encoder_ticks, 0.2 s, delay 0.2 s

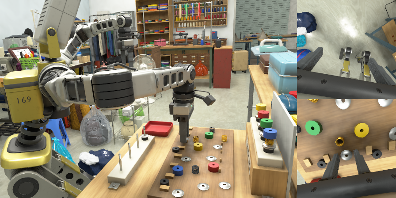R joints 115 72 -116 106 -83 86 -107, 409 -363 31, 0 0 -100, -65 -76 0, 36. L joints 135 44 -110 99 123 -97 52, 404 199 212, 0 0 -100, 0 -100 0, 110. Torso joints 283. Base. Camera 32 -1014 377, 35 89 -27, 92 -38 -6
3358,2863,731,3251,1101,3028,828,36,3585,2543,793,3180,3449,942,2642,110,283,0,0,2048

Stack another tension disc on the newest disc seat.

3358,2863,731,3251,1101,3028,828,0,3585,2543,793,3180,3449,943,2642,110,283,0,0,2048
